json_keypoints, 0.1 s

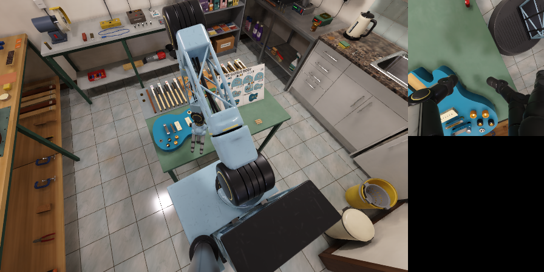R 506 -68 111, -1 1 -100, -79 61 1, 63, tips 0 -52 176, 30 124 157, 0 34 178, -30 121 160. Camera -2 174 1118, 43 -23 -87, -47 -88 0
{"arm": {"points": [507.4, -69.8, 231.4, 539.1, -93.6, 110.9, 473.4, -43.4, 112.0], "thumb": [0.0, -51.8, 175.9], "index": [30.3, 124.3, 157.3], "middle": [0.0, 34.1, 178.1], "ring": [-30.3, 120.9, 160.4]}}

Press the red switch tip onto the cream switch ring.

{"arm": {"points": [484.5, -114.4, 228.3, 505.5, -133.8, 107.6, 459.7, -91.2, 109.0], "thumb": [0.0, -40.8, 175.9], "index": [30.3, 124.6, 157.0], "middle": [0.0, 22.1, 178.1], "ring": [-30.3, 124.8, 156.6]}}
